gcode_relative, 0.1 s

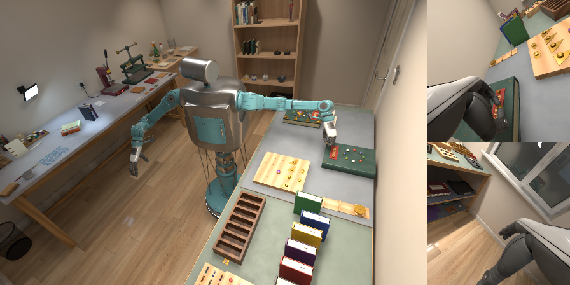R 464 -326 128, 0 0 -100, 100 0 0, 96, tips 15 -12 123, 21 106 124, 4 106 125. L -5 673 89, 4 1 -100, -87 -49 -3, 1, tips 18 -34 106, 19 -56 108, 6 -43 67. Base. Camera 1102 554 1014, -67 -38 -63, -37 92 -15

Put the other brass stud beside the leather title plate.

T2 G91 G1 X-7.8 Y12.7 Z-2.7 A0.0 B0.0 C5.6 S0.0
